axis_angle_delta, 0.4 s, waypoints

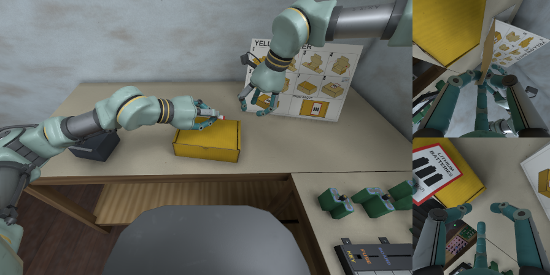R 543 -150 174, 13 15 -98, 23 -97 -12, 40, tips 0 -28 146, 24 14 146, -24 14 146. L 498 -22 175, 44 -77 -46, 90 33 30, 0, tips 0 7 145, 6 -4 147, -6 -1 147. Base. Head 0 48. Camera 105 0 517, 67 0 -75, 0 -100 0

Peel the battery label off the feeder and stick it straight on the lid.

right position: 0.0 0.0 0.0; rotation: -0.95 -0.21 0.23 0.1; gripper: 4.0; thumb: 0.0 0.0 0.0; index: 0.0 0.0 0.0; middle: 0.0 0.1 0.0
left position: 0.9 -0.4 -1.2; rotation: -0.56 0.80 0.23 6.3; gripper: 0.9; thumb: 0.0 -1.3 -0.7; index: -1.9 1.2 -1.3; middle: 2.0 1.0 -1.4
base: 0.0 0.0 0.0
head: -0.1 0.0
